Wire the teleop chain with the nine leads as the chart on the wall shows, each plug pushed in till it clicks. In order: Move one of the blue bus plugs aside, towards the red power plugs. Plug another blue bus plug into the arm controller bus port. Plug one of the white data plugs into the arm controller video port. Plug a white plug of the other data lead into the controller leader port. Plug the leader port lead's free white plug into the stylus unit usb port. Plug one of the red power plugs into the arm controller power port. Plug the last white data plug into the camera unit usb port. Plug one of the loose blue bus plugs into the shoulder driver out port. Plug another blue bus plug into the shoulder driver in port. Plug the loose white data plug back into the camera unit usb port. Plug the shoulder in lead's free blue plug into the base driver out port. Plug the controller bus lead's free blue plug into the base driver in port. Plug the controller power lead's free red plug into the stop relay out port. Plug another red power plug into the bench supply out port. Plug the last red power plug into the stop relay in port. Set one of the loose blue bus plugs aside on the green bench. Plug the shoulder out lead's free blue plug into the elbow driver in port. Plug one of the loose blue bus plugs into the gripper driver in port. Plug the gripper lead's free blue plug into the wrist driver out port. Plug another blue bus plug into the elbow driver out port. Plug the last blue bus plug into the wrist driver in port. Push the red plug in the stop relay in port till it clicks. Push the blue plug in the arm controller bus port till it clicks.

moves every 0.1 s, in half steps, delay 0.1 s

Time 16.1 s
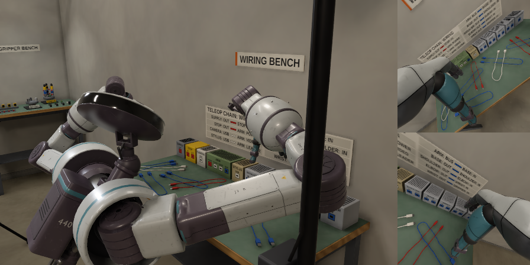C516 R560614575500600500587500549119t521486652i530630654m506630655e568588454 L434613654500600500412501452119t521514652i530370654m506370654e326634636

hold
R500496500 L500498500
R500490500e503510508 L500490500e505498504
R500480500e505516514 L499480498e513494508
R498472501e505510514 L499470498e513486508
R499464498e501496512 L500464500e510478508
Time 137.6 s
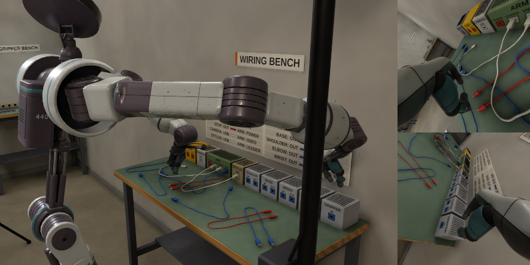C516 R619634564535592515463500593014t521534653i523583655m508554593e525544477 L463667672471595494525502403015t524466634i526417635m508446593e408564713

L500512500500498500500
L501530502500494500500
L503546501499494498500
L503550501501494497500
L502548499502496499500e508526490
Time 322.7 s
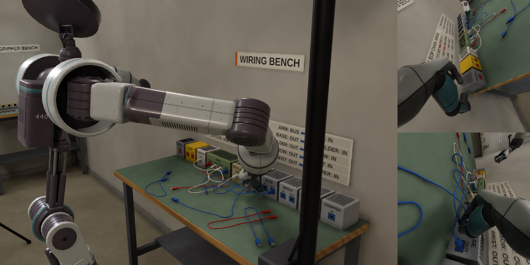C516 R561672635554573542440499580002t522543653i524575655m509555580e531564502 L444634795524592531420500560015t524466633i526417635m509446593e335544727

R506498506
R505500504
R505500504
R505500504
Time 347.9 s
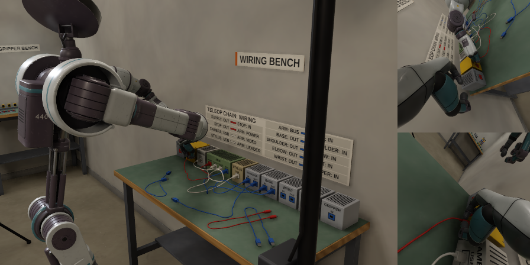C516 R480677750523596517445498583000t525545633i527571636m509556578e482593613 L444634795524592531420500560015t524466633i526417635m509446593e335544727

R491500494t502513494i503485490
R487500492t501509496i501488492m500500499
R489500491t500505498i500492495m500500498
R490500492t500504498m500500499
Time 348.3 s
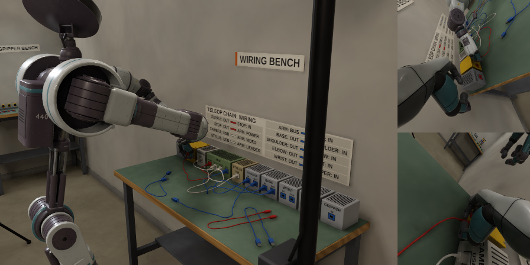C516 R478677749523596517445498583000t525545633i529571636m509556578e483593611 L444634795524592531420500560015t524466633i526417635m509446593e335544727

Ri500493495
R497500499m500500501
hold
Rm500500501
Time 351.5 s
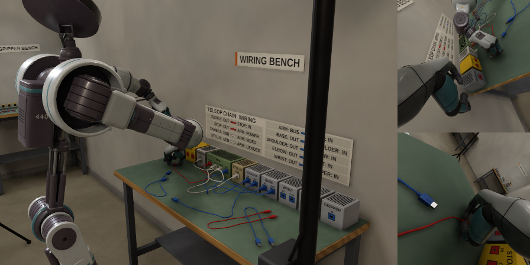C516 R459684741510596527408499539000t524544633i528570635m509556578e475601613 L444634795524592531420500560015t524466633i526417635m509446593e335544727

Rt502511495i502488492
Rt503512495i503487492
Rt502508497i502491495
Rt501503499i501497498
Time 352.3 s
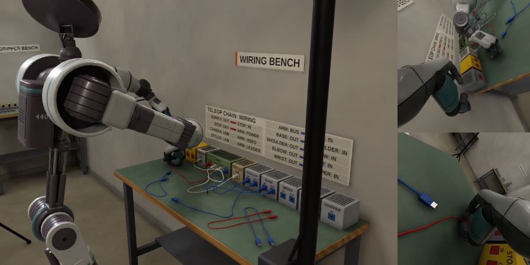C516 R459684741510596527408499539000t524543633i527571635m509556578e476601613 L444634795524592531420500560015t524466633i526417635m509446593e335544727

Rt500496500i500503500
Rt500493500i499507500m500499504
Rt500491500i498509500m500498509
Rt500494500i499507500m500498509
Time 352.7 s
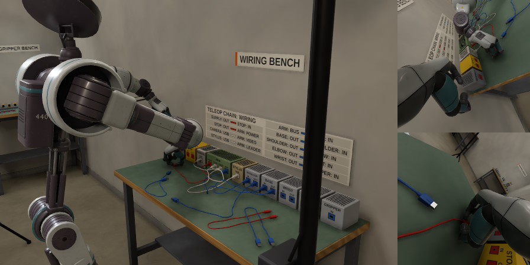C516 R459684741510596527408499539007t524538633i526577635m509555580e476601613 L444634795524592531420500560015t524466633i526417635m509446593e335544727

Rm500499509
Rm500500506
Ri500501500
Rm500501502
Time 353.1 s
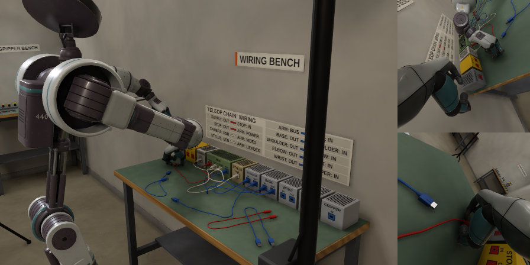C516 R459684741510596527408499539013t524534633i526582636m509554591e476601613 L444634795524592531420500560015t524466633i526417635m509446593e335544727

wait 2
R500496500
R500478500502500499500
R500458500
R502440499
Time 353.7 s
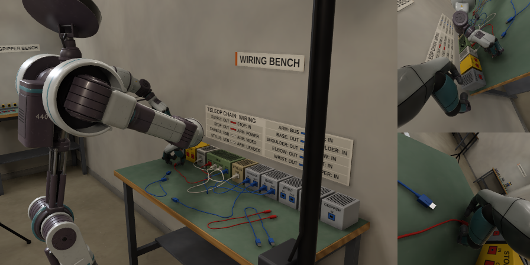C516 R459682741510596528408499539014t524534633i526583636m509555593e477600612 L444634795524592531420500560015t524466633i526417635m509446593e335544727

R500434500501498502500
R500442500
R500458500
R498478501
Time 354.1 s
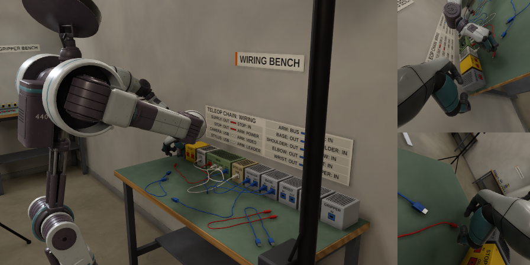C516 R459669741510595528408498538014t524534633i526583636m509555593e484595610 L444634795524592531420500560015t524466633i526417635m509446593e335544727

hold
hold
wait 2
Le493514500
Le487526499
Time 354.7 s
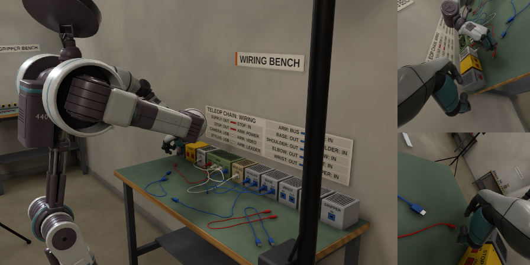C516 R459668741510595528408498538014t524534633i526583636m509555593e485594610 L444634795524592531420500560015t524466633i526417635m509446593e335544727

R500500500 Le487532499
L501498502e489530498
Le489532498
Le489532498
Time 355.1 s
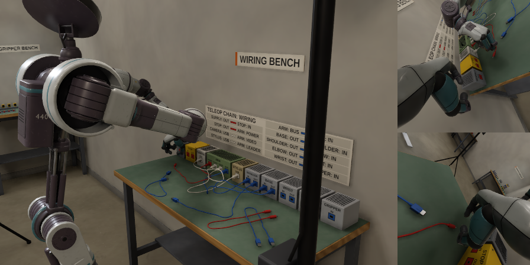C516 R459667741510595528408498538014t524534633i526583636m509555593e485594610 L444634795524592531420500560015t524466633i526417635m509446593e333549727

Le491532497
Le491530497
Le493530497
Le493532497
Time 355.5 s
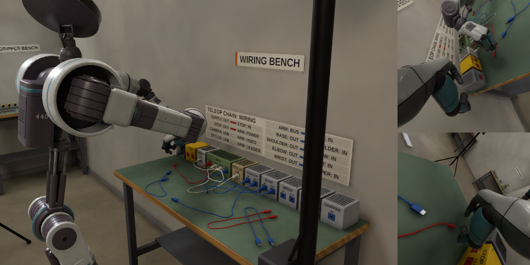C516 R459667741510595528408498538014t524534633i526583636m509555593e485593610 L444634795524592531420500560015t524466633i526417635m509446593e331556726

Le493530497
Le495530496
L502500499e497532495
Le498524497
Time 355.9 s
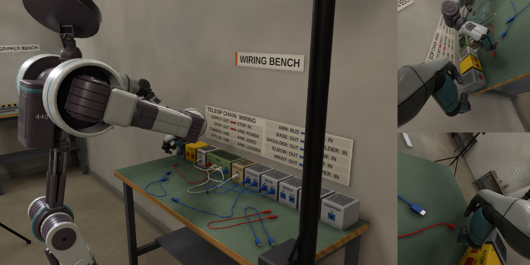C516 R459668741510595528408498538014t524534633i526583636m509555593e485594610 L444634795524592531420500560015t524466633i526417635m509446593e330562726

hold
L500502500
hold
hold
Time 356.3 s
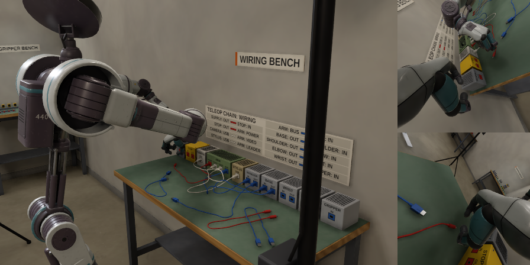C516 R459668741510595528408498538014t524534633i526583636m509555593e485594610 L444634795524592531420500560015t524466633i526417635m509446593e330565725

hold
R513494484500504500500
R530488465500508500500 L501502497
R553478442500512500500 L507506481500496500500
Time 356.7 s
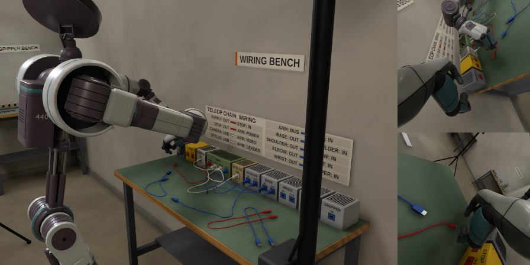C516 R461667739511595528408499540014t524534633i526583636m509555593e486594609 L444635795524592531420500560015t524466633i526417635m509446593e329565725

R563472426498514501500 L512514461498490501500
R578466411498516501500 L518526437497484502500
R584464402499518503500 L523536419497478502500
R590462398498518504500 L527546404496474501500
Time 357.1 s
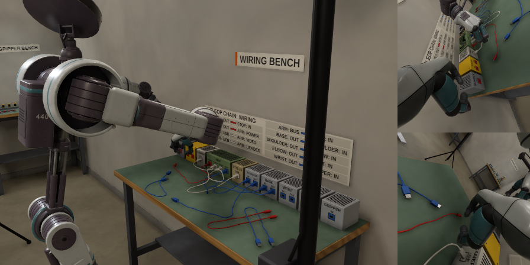C516 R475661724514595526413499549014t524534633i526583636m509555593e503591593 L447639786520593531415500553015t524466633i526417635m509446593e326565724

R590462398497518502500 L532554394496470501500
R590462398497520502500 L532562391493470500500
R590462398497520502500 L532566391493472500500
R590462398497520502500 L530568395493472500500
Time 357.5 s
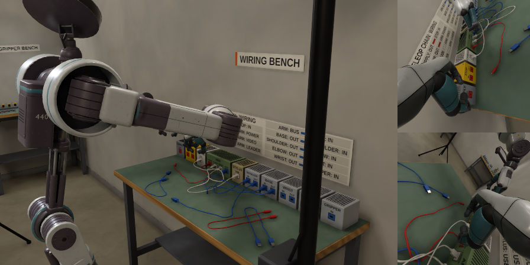C516 R493653703516596523421499561014t524534633i526583636m509555593e519586570 L453650765512594531406501534015t524466633i526417635m509446593e321565723

R588462402497518502500 L529566403494474499500
R575468415498516501500 L521552428496480501500
R561474432498514501500 L514538449497486499500
R551478444498512501500 L511528463497490499500
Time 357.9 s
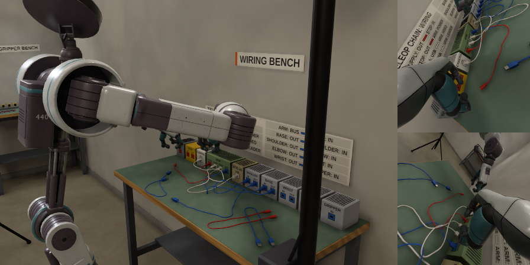C516 R510646684518596521429499570014t524534633i526583636m509555593e528581548 L458662748507595530402501519015t524466633i526417635m509446593e324568724

R553478442498512501500e512478439 L509526470497492499500e498546489
R557478435498512501500e511476434 L507520478500494500500e489568481
R559474431498512501500 L504516481500494500500e484574477
R567474421497514502500 L503512486e489554483
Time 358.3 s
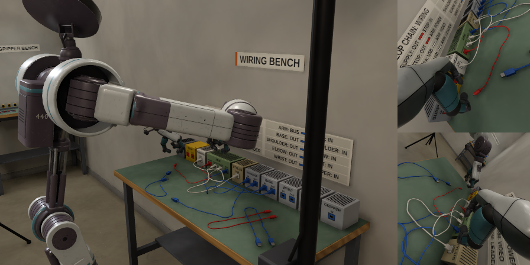C516 R521641672520596518435499576014t524534633i526583636m509555593e530577534 L460667742505596529401501513015t524466633i526417635m509446593e324576722

R579468410497518502500 Le494526492
R590466401498520501500
R592464397499520503500
R589468396499520503500
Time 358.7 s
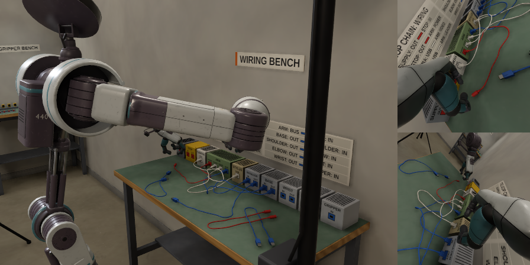C516 R538634654521597515445499584014t524534633i526583636m509555593e532572517 L460667741505596529401502512015t524466633i526417635m509446593e323583720

R590470398498520501500
R591468399498520501500e489472420
R592470397497520502500e487472424
R592472397497520502500e485476431
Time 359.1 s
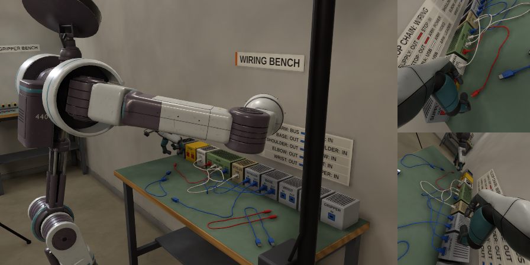C516 R557628633521597512458499591014t524534633i526583636m509555593e530568498 L460668741505596529401502512015t524466633i526417635m509446593e323583720

R590474398498520501500e482480435
R590472398498520501500
R591474395498520501500
R592472397498520501500
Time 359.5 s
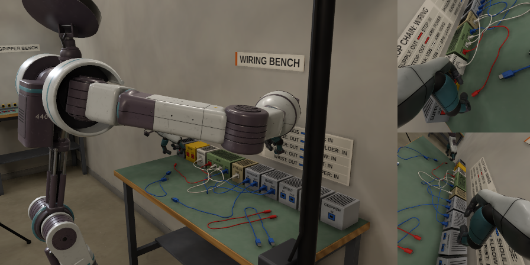C516 R576623612521597507471499596014t524534633i526583636m509555593e527564484 L460668741505596529401502512015t524466633i526417635m509446593e323583720

R592472397498520501500
R592472397498520501500
R592472397498520501500
R590472398498520501500e492480477
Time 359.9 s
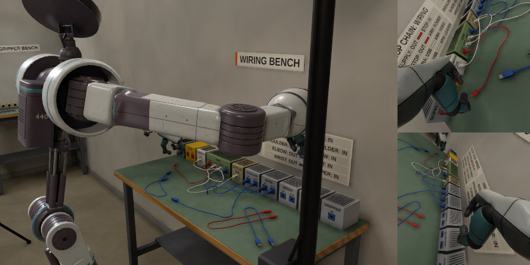C516 R595617590521598504484499599014t524534633i526583636m509555593e523561475 L460668741505596529401502512015t524466633i526417635m509446593e323583720

R588472402498520501500
R578476411498518501500
R566480426498516501500
R551484444499512498500
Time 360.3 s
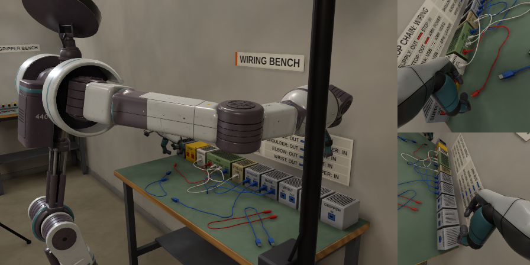C516 R612612571519598501497499600014t524534633i526583636m509555593e522558471 L460668741505596529401502512015t524466633i526417635m509446593e323583720

R540488459499508498500
R524494474
R509496489
hold
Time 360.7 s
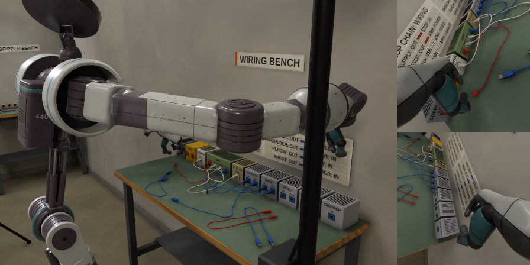C516 R619610564520598500502499600014t524534633i526583636m509555593e522558471 L460668741505596529401502512015t524466633i526417635m509446593e323583720

hold
R500500500500502500500 L500504500
L500520500500498500500
L503538501e507528493
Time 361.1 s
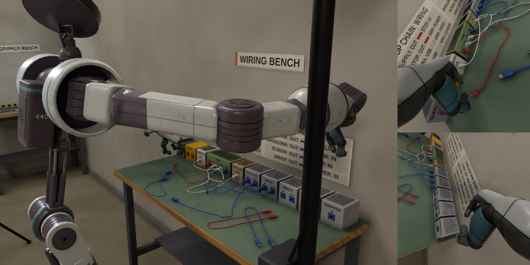C516 R619609563520598500503500600014t524534633i526583636m509555593e522557471 L460668741505596529401502512015t524466633i526417635m509446593e323583720

L504548502500498500500e508536490
L504548502e508534490
L502540503500498500500e505532489
L502532499e501534487
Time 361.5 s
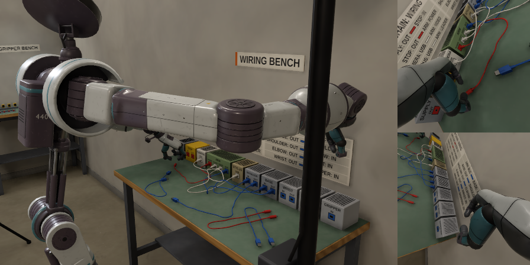C516 R619609564520598500503500600014t524534633i526583636m509555593e522558471 L461677742505596529401502511015t524466633i526417635m509446593e325589718

L499520498e498524489
hold
R500500500
hold
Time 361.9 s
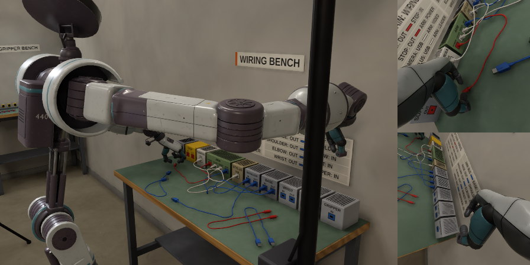C516 R619609563520598500503500600014t524534633i526583636m509555593e522557471 L461680742505596529401502510015t524466633i526417635m509446593e325594716

hold
hold
L502504499t500497500i501504500
L502510499t500498499i500502499
L502516499499500498500t500499500i500501500
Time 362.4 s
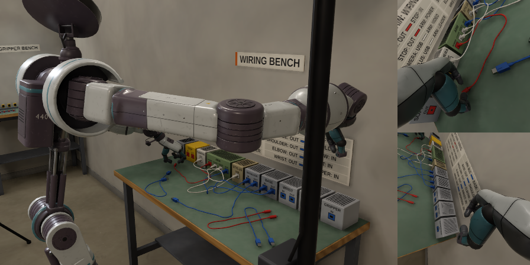C516 R619610564520598500503500600014t524534633i526583636m509555593e522557471 L461681742504596529401502510014t524466633i526418636m509446593e325594716

L501516502t500501500i500501500
L501516502t500499499i501503499m500500499
L501514502t499500500i500501500m499500500
L500512500t499500500i500501500m500500501
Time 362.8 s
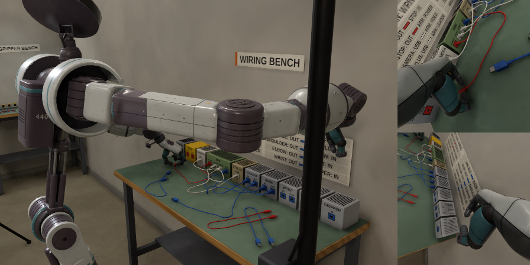C516 R619610564520598500503500600014t524534633i526583636m509555593e522558471 L461684741505596528401502510011t524465633i526420635m509446593e326596716

L500508500t500498500i500502500m500500499
L499508498t501500500i500500501m501500500
L499506498t501499501i500499501
L497506499t500500501m500500501
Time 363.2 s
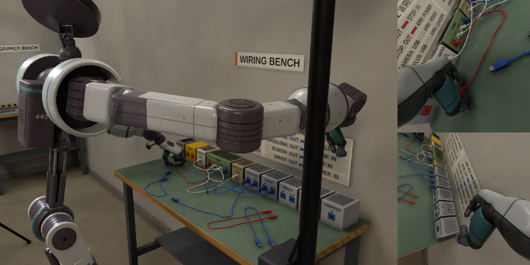C516 R619610563520598500503500600014t524534633i526583636m509555593e522557471 L461686742505596528401503510009t524463633i526422635m509446592e326597715

Li500498501
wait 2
Lt500497500i500502501
L497504499t500496500i500504501e497510495
Lt500496500
Lt500497500i501505500
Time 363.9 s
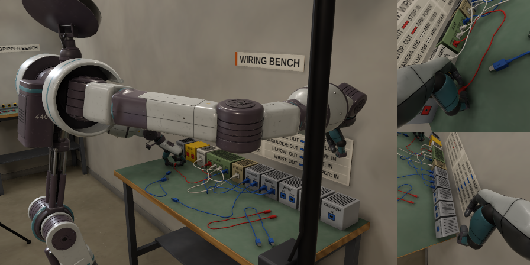C516 R619610563520598500503500600014t524534633i526583636m509555593e522558471 L461685741505596528401503510006t524461633i526422635m509446593e326597715

Lt500497500i501505500
hold
Lt500497500i500504501
Lt500500499i500501500
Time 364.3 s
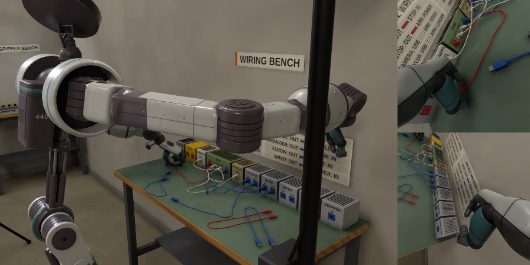C516 R619610563520598500503500600014t524534633i526583636m509555593e522558471 L461685741505596528401503510000t524457633i527427635m509446593e326598715

Lt500497497i500503498m500500497
Lt501493496i501506496m500501496e496512493
L498498501t501492496i501507496
L497492499t501492497i501508497m500500496e493514493
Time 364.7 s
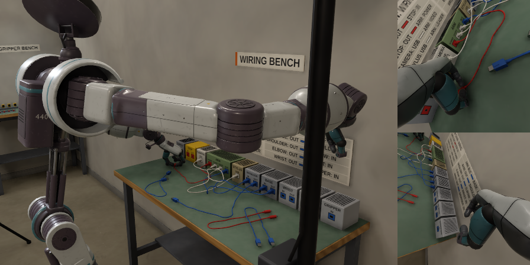C516 R619610563520598500503500600014t524534633i526583636m509555593e522558471 L461686741505596528401502510000t524457632i527429634m509446590e326599714

L500484500t500493498i501507498m500500496e493510493
L499478498t500496499i500504499m500500496e493508493
L501472502t500497499i500503499m500500496e492502496
L500476500m500500496e493504497
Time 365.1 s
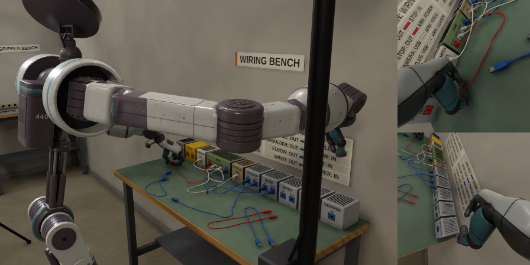C516 R619609564520598500503500600014t524534633i526583636m509555593e522557471 L461683741505596528401503510000t524456633i527429635m509446586e324601713

L501482497i501503498m500500496e495506496
L500484500t501496499i501505498m500500497e495506496
L501488502e498504497
Lm500499498
